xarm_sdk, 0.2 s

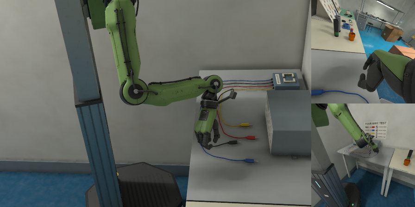R 304 -464 90, 17 -17 -97, -74 -67 -1, 7, tips 17 31 106, 18 63 108, 6 44 74, -10 40 66. Base. Camera -42 -1556 1061, 12 82 -56, 98 -20 -9
arm.set_servo_cartesian([304.3, -463.9, 89.8, -179.3, -13.8, -48.3])
arm.set_gripper_position(60)
arm.move_thumb(17.4, 31.3, 106.0)
arm.move_index(18.0, 62.7, 108.1)
arm.move_middle(6.4, 43.5, 74.2)
arm.move_ring(-9.9, 40.4, 65.7)
base.move(0.0, 0.0, 0.0)

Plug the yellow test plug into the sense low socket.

arm.set_servo_cartesian([304.1, -463.8, 89.7, -179.4, -13.9, -48.2])
arm.set_gripper_position(61)
arm.move_thumb(17.3, 31.4, 105.8)
arm.move_index(17.3, 62.6, 107.3)
arm.move_middle(6.6, 43.3, 74.1)
arm.move_ring(-10.5, 40.1, 65.5)
base.move(0.0, 0.0, 6.7)
